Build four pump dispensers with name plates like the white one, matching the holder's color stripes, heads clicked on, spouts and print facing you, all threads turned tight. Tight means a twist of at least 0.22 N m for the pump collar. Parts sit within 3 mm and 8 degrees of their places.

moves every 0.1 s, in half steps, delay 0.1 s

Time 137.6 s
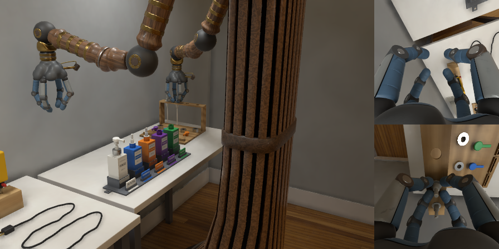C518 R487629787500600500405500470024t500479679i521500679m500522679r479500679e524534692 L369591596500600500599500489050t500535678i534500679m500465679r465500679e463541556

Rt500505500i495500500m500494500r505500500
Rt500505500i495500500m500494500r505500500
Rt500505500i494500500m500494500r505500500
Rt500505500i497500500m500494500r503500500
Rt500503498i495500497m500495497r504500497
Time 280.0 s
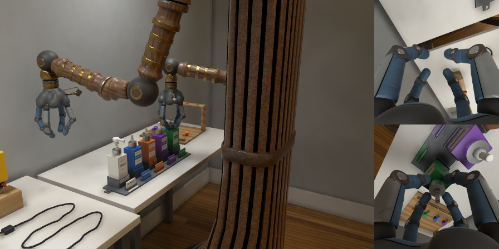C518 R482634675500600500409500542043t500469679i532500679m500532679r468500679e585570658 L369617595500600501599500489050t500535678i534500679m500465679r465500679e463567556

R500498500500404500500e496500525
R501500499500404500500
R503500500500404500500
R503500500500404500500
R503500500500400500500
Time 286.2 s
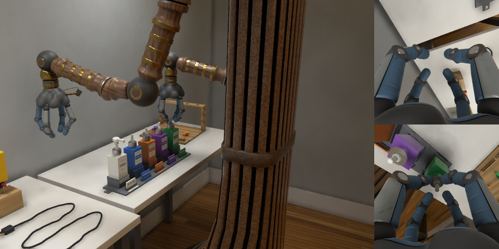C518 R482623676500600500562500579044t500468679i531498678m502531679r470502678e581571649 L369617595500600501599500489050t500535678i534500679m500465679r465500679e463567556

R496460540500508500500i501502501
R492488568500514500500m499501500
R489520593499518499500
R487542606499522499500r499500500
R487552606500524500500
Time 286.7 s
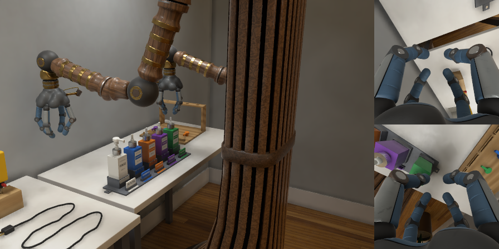C518 R479623696501600499572500569046t500467679i532500679m501533679r468500679e571573652 L369617595500600501599500489050t500535678i534500679m500465679r465500679e463567556

R489556604501526501500m499500500
R489558604504528502500
R487560603504528502500
R487560603501528501500
R487560603501526501500
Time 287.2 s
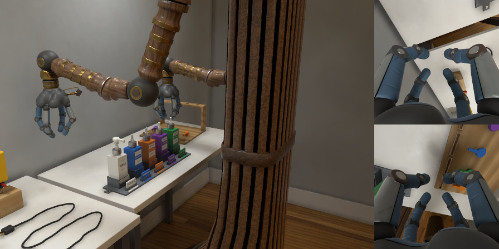C518 R475640725501600499588500548046t500467679i532500679m500533679r467500679e556573660 L369617595500600501599500489050t500535678i534500679m500465679r465500679e463567556

R487562603504522502500
R489560599504518502500
R489558593504516502500
R489548579504512502500
R494536558503508500500
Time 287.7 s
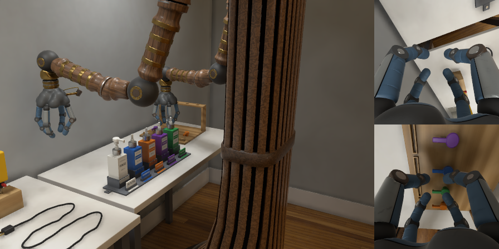C518 R471656751500600499595500532046t500467679i532500679m500533679r467500679e539569673 L369617596500600500599500489050t500535678i534500679m500465679r465500679e463567556

R496522534
R500508514
R501500501503500503500
hold
hold
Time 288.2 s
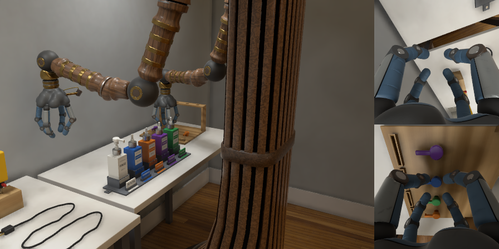C518 R471659756500600500595500530046t500467679i532500679m500533679r467500679e536568676 L369617595500600500599500489050t500535678i534500679m500465679r465500679e463567556

hold
hold
R500498497
hold
R501498499
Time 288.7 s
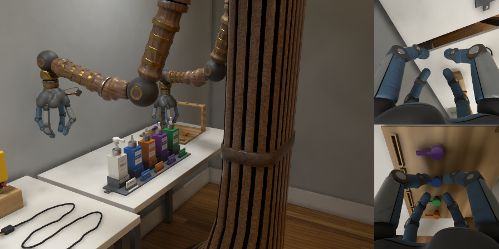C518 R471659756500600500595500530046t500467679i532500679m500533679r467500679e536568676 L369617596500600500599500489050t500535678i534500679m500465679r465500679e463567556

hold
hold
R503506500500496500500
R503514500500494500500
R503522500500496500500
R501526499500498500500
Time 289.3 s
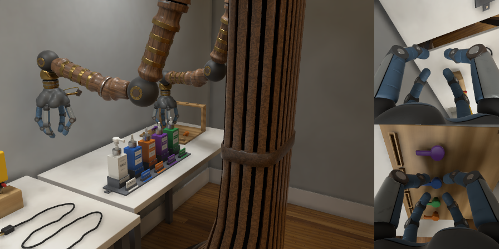C518 R471662756500600500594500533046t500467679i532500679m500533679r467500679e535568677 L369617596500600500599500489050t500535678i534500679m500465679r465500679e463567556

R501524499
R501518499
hold
R503500500
hold
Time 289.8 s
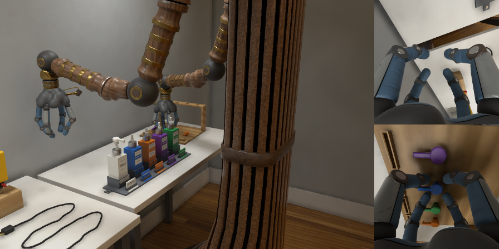C518 R471667756500600500594500533046t500467679i532500679m500533679r467500679e534567678 L369617596500600500599500489050t500535678i534500679m500465679r465500679e463567556

hold
R501498499
hold
Rt500506500i494500500m500496500r505500500
hold
Rt500506500i494500500m500496501r505500500
Rt500506500i494500500m500496501r505500500
Rt500506500i494500500m500495500r505500500
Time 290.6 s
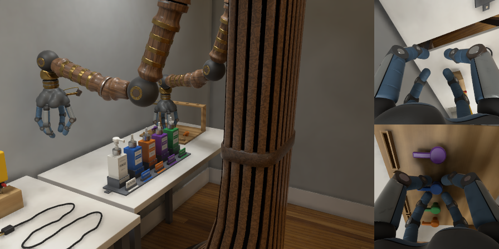C518 R471667756500600500594500533036t500474679i526500679m500529679r472500679e535567678 L369617596500600500599500489050t500535678i534500679m500465679r465500679e463567556

Rt500506500i494500500m500494500r505500500
Rt500506499i493500499m500494499r506500499
Rt500501499i498500499m500494500r506500500
Rt500502499i497500498m500498499r501500499
Rt500508496i489500494m500491495r509500495
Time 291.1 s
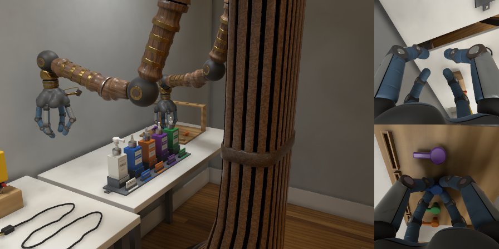C518 R471666756500600500594500534025t500478680i522500680m500523680r478500680e535567678 L369617595500600500599500489050t500535678i534500679m500465679r465500679e463567556

Rt500514493i481500490m500484491r516500491
hold
R501488499
R502472496500498500500t500512494i483499491m501485492
R498456477500494500500
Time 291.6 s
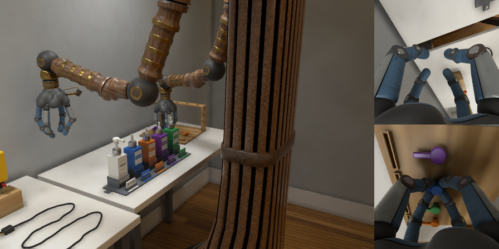C518 R471665756500600500594500534022t500480679i520501679m499522679r478500679e535568677 L369617596500600500599500489050t500535678i534500679m500465679r465500679e463567556

R493446449500488500500
R485444420500480500500t500513493i481498490m501482490r517500490
R482446399500476500500t500515492i479498488m501480489r520500489
R478452386499474499500t500516491i477498487m501478488r522500488
R476456382499470499500r521500488
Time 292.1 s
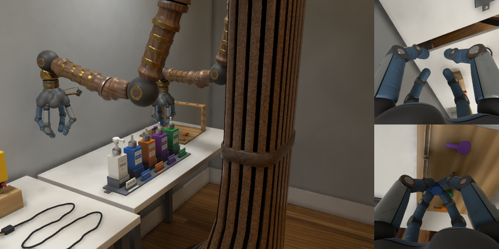C518 R467650737500600501587500548022t500480679i520500679m499522679r479500678e546572665 L369617595500600500599500489050t500535678i534500679m500465679r465500679e463567556

R476458382499466499500
R479460382497464500500
R479460382497460500500
R478460381499458499500
R478460381499456499500
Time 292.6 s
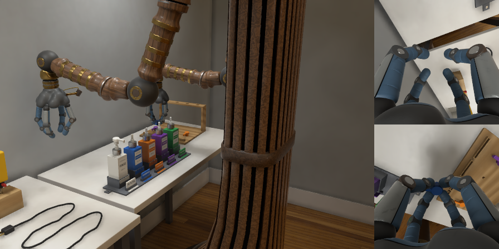C518 R460639704500600501566499575022t500480679i520500679m499522678r479500678e555573658 L369617595500600500599500489050t500535678i534500679m500465679r465500679e463567556

R478458381497454500500
R476458382497452500500
R476460382499454499500
R478460383499456499500
R478460383497458500500
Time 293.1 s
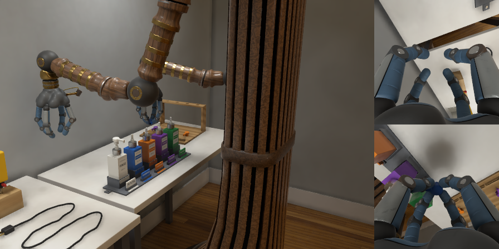C518 R454628671500600501528499596022t500480679i520500679m499522678r479500678e555573655 L369617595500600500599500489050t500535678i534500679m500465679r465500679e463567556

R478460383497460500500
R479462382499462499500i477497487m502479488
R479466382499466499500t500514493i480497490m502482490r518500490
R481472381497470500500t500515492i478497488m502480489r520500489
R481480383499474501500t500516491i477498487m502479488r521500488
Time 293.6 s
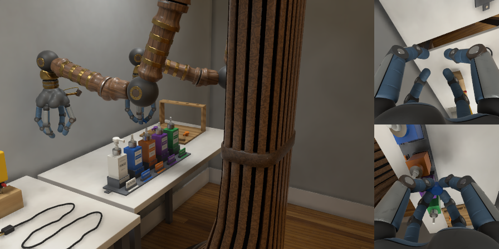C518 R447618639500600501492499600022t500480679i520500679m500522678r479500678e546572653 L369617595500600500599500489050t500535678i534500679m500465679r465500679e463567556

R483490386499478501500
R487498402497482500500
R491502426497486500500
R494502456497492500500
R499500484
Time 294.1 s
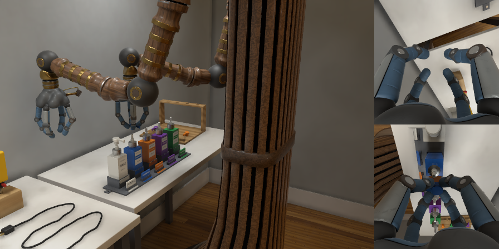C518 R443616612501600501474499597022t500480679i520500679m500522678r479500678e536570650 L369617595500600501599500489050t500535678i534500679m500465679r465500679e463567556

R501500499499500501500t500514492i480498488m501482490r518499490
Rt500512494i483498491m501485492r514499492
R504498502
R504498502499496501500
R506500500499486501500
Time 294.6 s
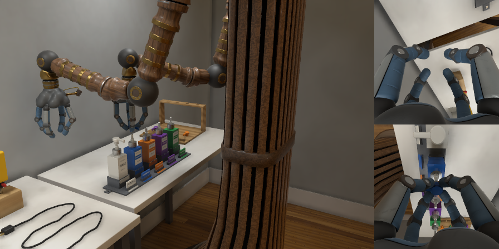C518 R442616611500600500473500596022t500480679i520500679m500522679r479500678e536570650 L369617595500600501599500489050t500535678i534500679m500465679r465500679e463567556

R506504500501486501500
R504508502
R504512502500498500500i483497491
R504512502
R503510500
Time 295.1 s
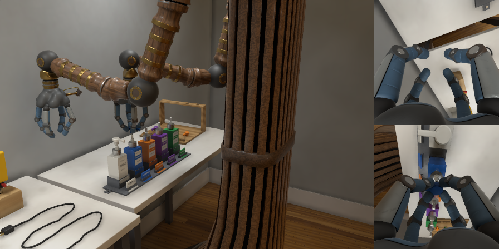C518 R443619611500600500466500594022t500480679i520500679m500522679r479500678e538570650 L369617595500600501599500489050t500535678i534500679m500465679r465500679e463567556

R503510500
R503508500
hold
R504502502t500514492i481497489m502483491r517499491
Rt500515492i479497488m502481490r519499490
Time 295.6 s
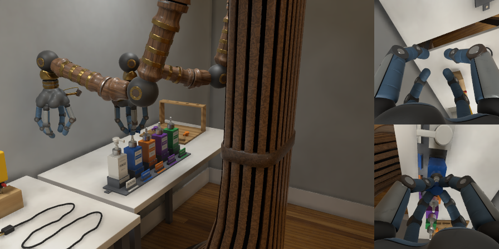C518 R443620611500600500466500594022t500480679i520500679m500522678r479500678e538571650 L369617595500600501599500489050t500535678i534500679m500465679r465500679e463567556

Rt500517490i477498486m501479488r521500488
R504506502t500517491
R504512502
R504518502i477497487r521499489
R504524502
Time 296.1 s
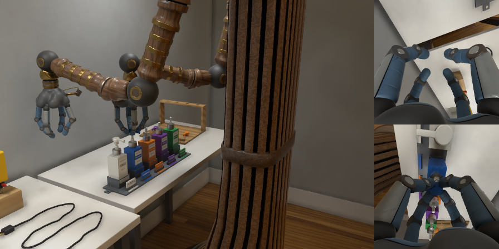C518 R443621611499600500466500594021t500480679i520500679m500521678r479500678e538571650 L369617595500600501599500489050t500535678i534500679m500465679r465500679e463567556

R504526502
R504530502t500516491i477500487m500479489r521500489
R504532502
hold
R504520502
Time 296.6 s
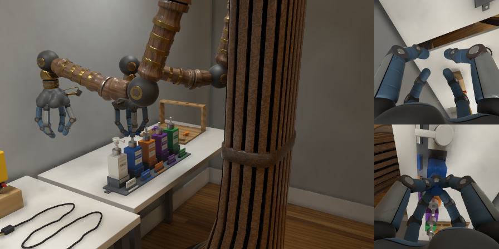C518 R443623611499600500466500594021t500481679i519500679m499521678r479500678e538570650 L369617595500600501599500489050t500535678i534500679m500465679r465500679e463567556

R504514502
R504508502
R504504502
R506502500
R506502500
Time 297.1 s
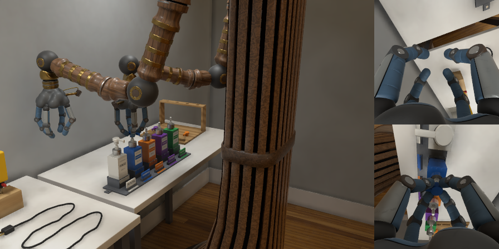C518 R443623611500600500466500594021t500481679i520500679m499522678r478500678e538571650 L369617595500600501599500489050t500535678i534500679m500465679r465500679e463567556

hold
R504502502
hold
R504500502t500508496i488500494m501489495r511500495
Rt500501500i499500500m500499500r501500500
R504498502t500499500i501500500m500501500r499500500
R504496502t500499499i501500499m500501499r499500499
R504486502t500498499i501500499m500502499r498500499
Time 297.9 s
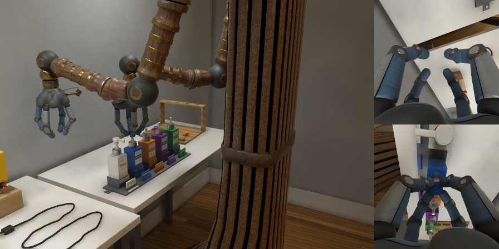C518 R443623611500600500466500594025t500479680i522501680m499524679r477500679e538571650 L369617595500600501599500489050t500535678i534500679m500465679r465500679e463567556

R503468500t500498499i502500499m500502499r498500499
R507458513500496500500t500491500i510500500m500508500r491500500
R513460537500490500500t500490500i511500500m501509501r491500501
R521472568500482500500m501506501r494500501
R528488600500476500500i504499500
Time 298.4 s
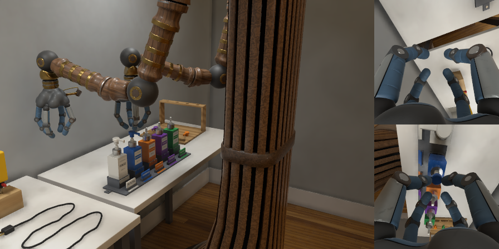C518 R445614617499600500461500592043t500469679i531501679m500531679r468500678e541571651 L369617595500600501599500489050t500535678i534500679m500465679r465500679e463567556

R535500618500474500500
R538506621501470499500
R538510621501466499500
R536514623501464499500
R538518621503460500500
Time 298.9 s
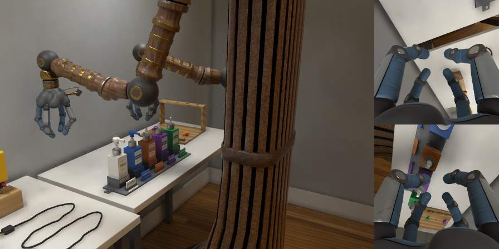C518 R454615649499600499436501577045t500467679i533500679m500532679r468500679e556573654 L369617595500600501599500489050t500535678i534500679m500465679r465500679e463567556

R539520620503456500500
R541524619503454500500
R543528616503454500500
R551536612501454499500
R554544606501452499500
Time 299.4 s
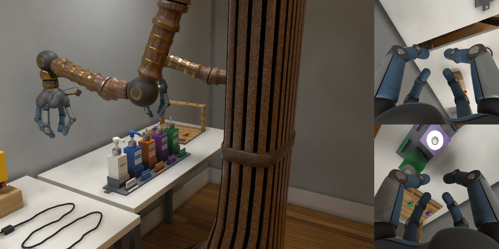C518 R465622682500600499410500543045t500467679i533500679m500532679r468500679e564573654 L369617595500600501599500489050t500535678i534500679m500465679r465500679e463567556

R558552599503454500500e525500506
R562558595503456500500
R563562592503458500500
R561562591501462501500
R563564589501466501500
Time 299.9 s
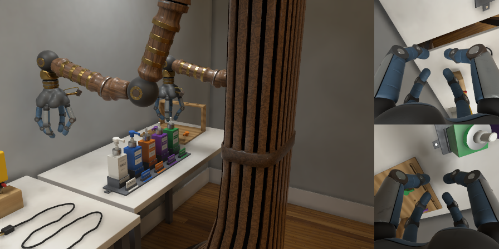C518 R481637709500600499400500501045t500467679i533500679m500532679r468500679e570573655 L369617595500600501599500489050t500535678i534500679m500465679r465500679e463567556

R563564589503470500500
R561562588503474500500
R559560585503476500500
R549552572503482500500
R535538552503488500500
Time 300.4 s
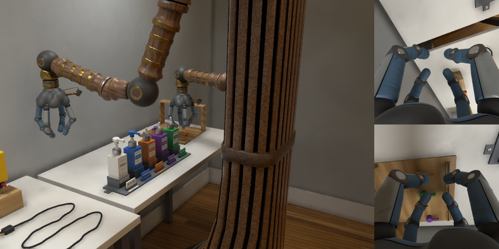C518 R498655734500600499403500474045t500467679i533500679m500532679r468500679e566573657 L369617596500600501599500489050t500535678i534500679m500465679r465500679e463567556

R522522532503492500500
R508508512
hold
hold
hold
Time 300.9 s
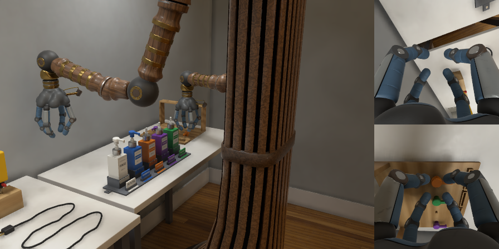C518 R502659739500600500405500470045t500467679i533500679m500532679r468500679e565573658 L369617596500600500599500489050t500535678i534500679m500465679r465500679e463567556

R500506500500502500500
R500514500
R500522500
R501526499
R501524499
